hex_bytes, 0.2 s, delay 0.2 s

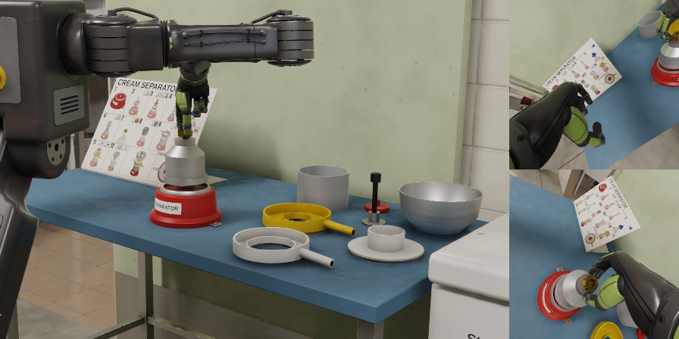R -156 312 1779, 1 100 -1, -17 1 99, 38, tips 15 20 125, 24 73 125, 6 73 126, -10 42 57, -22 41 51. L -467 210 1915, 0 100 -1, -72 -1 -70, 25, tips 16 -19 106, 17 -74 107, 7 -43 74, -10 -40 66, -21 -40 59. Base. Camera 524, 0 22 98, 100 -1 0

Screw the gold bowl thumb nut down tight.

7FA8027FC7FE7F247595D8008008008017F38008008008008017FF8128017F9817800800800800800800BCD800800800800800800800800800800800800800800800800800800
